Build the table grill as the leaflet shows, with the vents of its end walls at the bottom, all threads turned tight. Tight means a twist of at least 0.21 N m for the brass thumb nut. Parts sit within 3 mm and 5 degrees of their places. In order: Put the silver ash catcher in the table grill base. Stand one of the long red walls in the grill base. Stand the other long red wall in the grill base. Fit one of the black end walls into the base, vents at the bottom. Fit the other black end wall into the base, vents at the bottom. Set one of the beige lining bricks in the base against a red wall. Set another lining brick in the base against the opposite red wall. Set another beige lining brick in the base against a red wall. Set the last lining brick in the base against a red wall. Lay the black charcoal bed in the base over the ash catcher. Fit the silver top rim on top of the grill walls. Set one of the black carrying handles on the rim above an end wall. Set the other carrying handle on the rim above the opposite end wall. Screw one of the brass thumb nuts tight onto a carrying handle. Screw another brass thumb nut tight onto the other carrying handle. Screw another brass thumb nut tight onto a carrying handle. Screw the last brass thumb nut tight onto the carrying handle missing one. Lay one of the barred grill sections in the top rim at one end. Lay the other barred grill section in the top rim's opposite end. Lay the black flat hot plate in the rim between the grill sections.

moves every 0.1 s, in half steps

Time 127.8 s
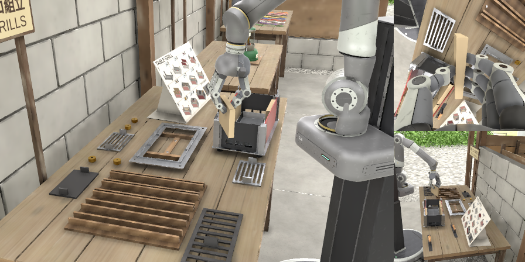C525 R531627574490600499401490487013t500481674i530517677m500518677r470518677e609506531

R572460604502534498500
R581460596502532500500
R590462589502530498500
R596466584502528498500
R591496577502526498500
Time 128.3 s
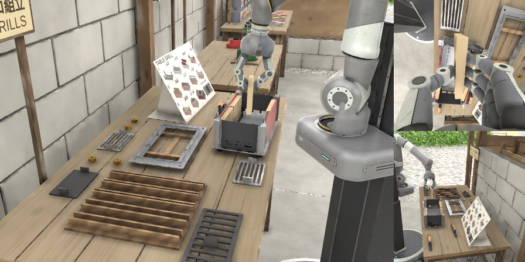C525 R554617600490600501402490517013t500481674i530517677m500518677r470518677e617506529

R581532568500524498500
R556554547500518498500
R527558523502512498500
R507538507
R500514502502502498500
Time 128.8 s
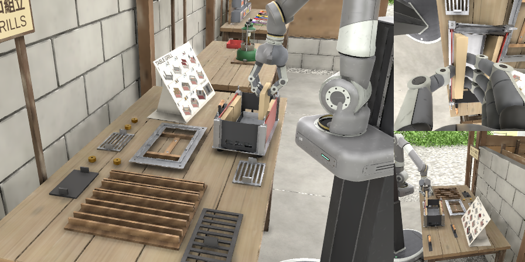C525 R567629610491600502406491532013t500481674i530517677m500518677r470518677e610506534

hold
hold
hold
hold
R502508500
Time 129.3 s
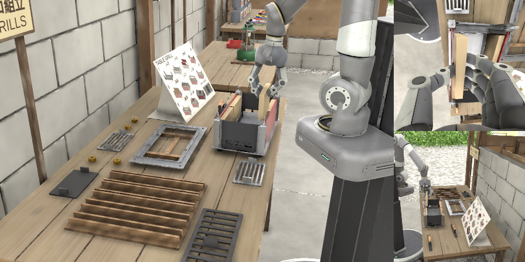C525 R567630610492600503406491532013t500481674i530517677m500518677r470518677e610506535

R506522499502502502500
R506538497500502500500
R502550498498500496500
R500554500499500494500
R500552500499500492500
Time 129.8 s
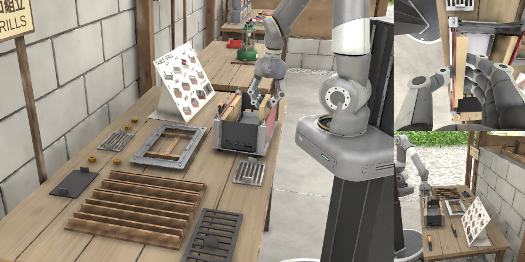C525 R568642610495600502406494533013t500481674i530517677m500518677r470518677e603507540

R498542498494500483500
R496532501490500469500e433518547
R494524501487500463500e428524548
R496520501487500463500
R498516500487500461500
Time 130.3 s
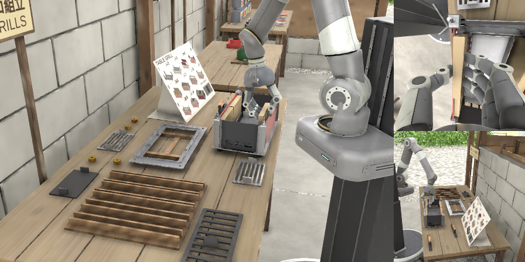C525 R566650610523597493408524532013t500479676i530516676m500516676r470516675e585512552

R498516500487500463500t500528486i500489496m500489496r500490497
R502510500491500475500
hold
Ri500491498m500491498r500492499
hold
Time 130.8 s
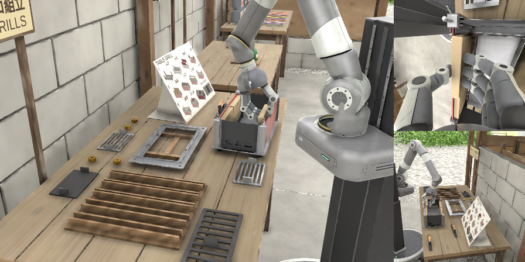C525 R566651610534593489412536530014t500478676i530516675m500516675r470516675e574517556

R509502495t500523490i500493499m500493499r500494499
R513502492t500508497i500497499m500497499r500497499
R517502490t500499500i500500499m500500499r500500499
R515504492500500500500t500498500i500502500m500502500r500502500
R515506492501500506500t500497499i500502500m500502500r500502500
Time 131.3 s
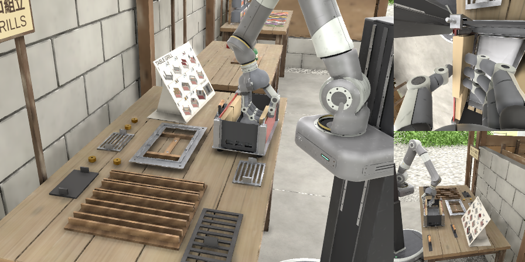C525 R567652609533594489411535531020t500476677i530520676m500520676r470520676e575516556

R517514492504500516500t500496500i500502500m500502500r500502500
R517520494507500523500
R517522494510500529500t500498500m500499499
R513522494510502529500i500497499m500497499
R511514494506502517500i500496498m500496498
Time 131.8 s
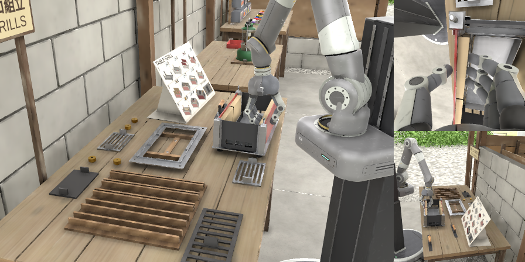C525 R569657609511599496406512533028t500473677i530524677m500525677r470525676e585512554

Ri500495498m500495498r500495498
Ri500494498m500494498
Ri500494498m500494498r500494498
R506500497t500496500i500498499m500498499r500499499
R498500500i500501500m500501500r500501500
R490498503i500503501m500503501r500503501
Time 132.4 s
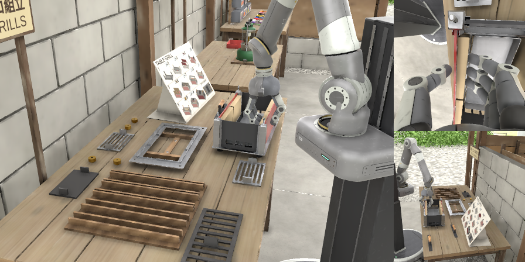C525 R569658609511599497406511533030t500471677i530524676m500524676r470524676e585512554

R490498503i500504502m500504502r500505502
Rm500503502r500503502
Rt500500499m500502501
hold
R500496500i500501500
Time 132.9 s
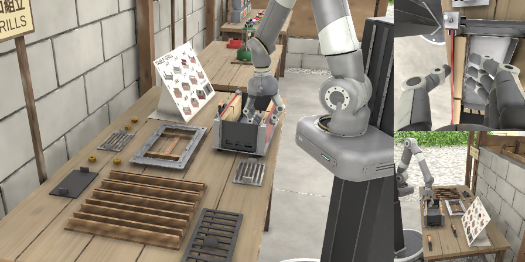C525 R568657609511599497406511533035t500469676i530528678m500528678r470528678e585512554

R500476500
R502454500
R502446500
R500450500
R498470500
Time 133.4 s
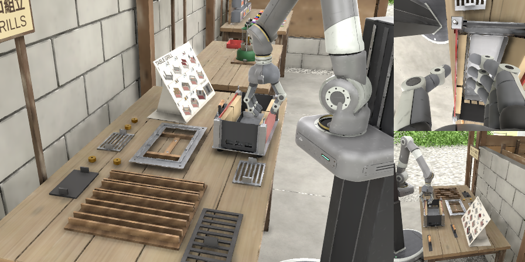C525 R568646609510599497406511533035t500469676i530528678m500528678r470528678e592509547

hold
R500500500
hold
Ri500501500m500501500r500501500
Rt500491504i500515504m500509503r500515504
Rt500471507i500544504m500529506r500545504
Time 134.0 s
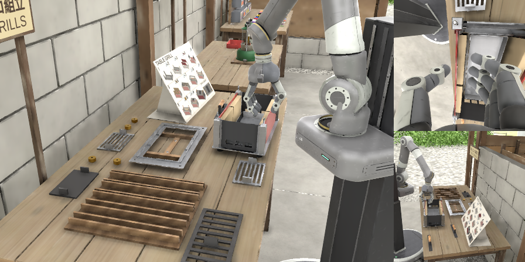C525 R568645609511599497406511533045t500465678i530537681m500534680r470537681e593509547

Rt500451504i500576490m500548503r500576490
Rt500449497i500570482m500549497r500570482
Ri500544481m500534494r500544481
Rt500480494r500518489
Rt500489496i500514489r500514489
